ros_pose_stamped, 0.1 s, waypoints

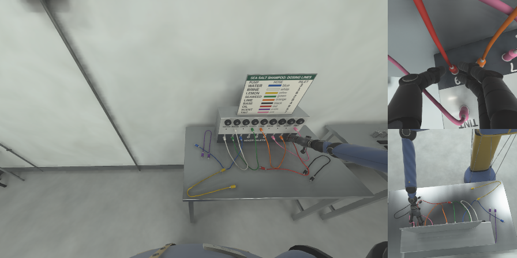R 860 -843 938, 79 -3 -61, 24 94 26, 24, tips 0 -25 177, 15 21 178, -15 22 178. Base. Camera 138 -13 1746, 73 -1 -68, -1 -100 -1
pose: {position: {x: 0.8604, y: -0.8430, z: 0.9379}, orientation: {x: 0.168, y: 0.880, z: 0.064, w: 0.439}}
gripper: {position: 0.0242}
thumb: {thumb_x: 0.0000, thumb_y: -0.0251, thumb_z: 0.1769}
index: {index_x: 0.0152, index_y: 0.0215, index_z: 0.1779}
middle: {middle_x: -0.0152, middle_y: 0.0217, middle_z: 0.1781}
base: {forward: 0.0000, left: 0.0000, turn_left: 0.000}

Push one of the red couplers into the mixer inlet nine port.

pose: {position: {x: 0.8603, y: -0.8431, z: 0.9376}, orientation: {x: 0.168, y: 0.880, z: 0.065, w: 0.439}}
gripper: {position: 0.0166}
thumb: {thumb_x: 0.0000, thumb_y: -0.0191, thumb_z: 0.1769}
index: {index_x: 0.0152, index_y: 0.0165, index_z: 0.1779}
middle: {middle_x: -0.0152, middle_y: 0.0167, middle_z: 0.1781}
base: {forward: -0.0001, left: 0.0000, turn_left: 0.000}
